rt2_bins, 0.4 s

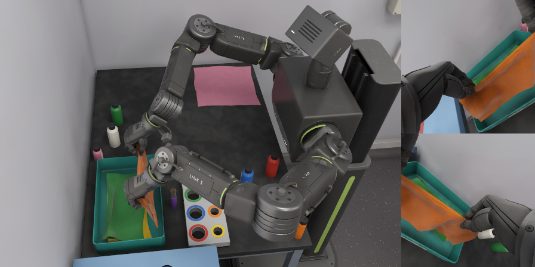R 578 33 158, 0 0 -100, 100 -1 0, 0, tips 13 31 106, 18 42 105, 6 42 106, -11 39 102, -24 40 92. L 578 200 157, 0 0 -100, -100 1 0, 0, tips 12 -34 105, 19 -43 106, 3 -40 107, -10 -38 102, -23 -40 91. Base. Camera 511 849 1107, -10 -67 -73, -99 12 3

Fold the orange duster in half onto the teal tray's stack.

0 128 127 128 128 128 128 254 128 128 128 128 128 128 128 128 128 128 128 128 128 128 128 128 130 128 128 128 128 255 128 128 128 128 128 128 128 128 128 128 128 128 128 128 128 128 128 128
